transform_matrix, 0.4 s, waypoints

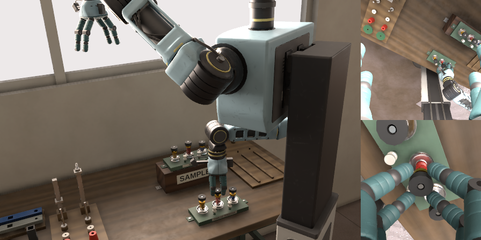R 213 -37 90, 0 0 -100, 59 -81 0, 13, tips 18 -15 131, 19 14 131, -19 14 131, -19 -15 131. L 559 116 606, 0 0 -100, 0 -100 0, 112, tips 19 66 131, 19 -66 131, -19 -66 131, -19 66 131. Base. Camera -323 847 777, 57 -73 -37, -80 -59 -5
right matrix: 0.808 0.589 -0.002 0.213 0.589 -0.808 0.001 -0.037 -0.001 -0.002 -1.000 0.090; gripper: 0.013; thumb: 0.018 -0.015 0.131; index: 0.019 0.014 0.131; middle: -0.019 0.014 0.131; ring: -0.019 -0.015 0.131
left matrix: 1.000 0.000 -0.003 0.559 0.000 -1.000 0.000 0.116 -0.003 0.000 -1.000 0.606; gripper: 0.112; thumb: 0.019 0.066 0.131; index: 0.019 -0.066 0.131; middle: -0.019 -0.066 0.131; ring: -0.019 0.066 0.131
base: 0.000 0.000 0.000

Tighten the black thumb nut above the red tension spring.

right matrix: 0.737 0.675 -0.002 0.213 0.675 -0.737 0.000 -0.037 -0.001 -0.001 -1.000 0.089; gripper: 0.014; thumb: 0.019 -0.015 0.132; index: 0.019 0.015 0.131
left matrix: 1.000 0.000 -0.002 0.559 0.000 -1.000 0.001 0.116 -0.002 -0.001 -1.000 0.606
